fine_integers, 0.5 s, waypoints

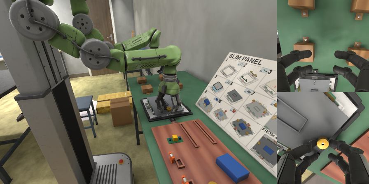R 454 -95 33, -8 -6 -100, 72 -69 -1, 25, tips 19 -20 147, 18 21 147, -18 20 147, -18 -19 147. L 461 266 99, 0 0 -100, 99 13 0, 45, tips 19 30 130, 18 -30 130, -18 -30 130, -18 30 130. Base. Camera 303 -667 411, 3 91 -42, 99 -7 -8
45401,-9527,3284,28617,12194,-1481,2478,1874,-1961,14698,1842,2117,14712,-1842,2002,14653,-1842,-1936,14666,46058,26598,9855,20692,23634,-33,4460,1860,3036,13023,1842,-3024,13045,-1842,-3002,13044,-1842,3023,13041,0,0,0

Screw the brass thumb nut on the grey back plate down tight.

44992,-7960,3330,31486,-2441,-1463,629,1862,-1290,14524,1842,1294,14429,-1842,1256,14425,-1842,-1101,14458,46057,26574,9863,20694,23637,-28,4471,1858,3107,13020,1842,-2961,13034,-1842,-3011,13035,-1842,2979,13031,-18,-10,-4
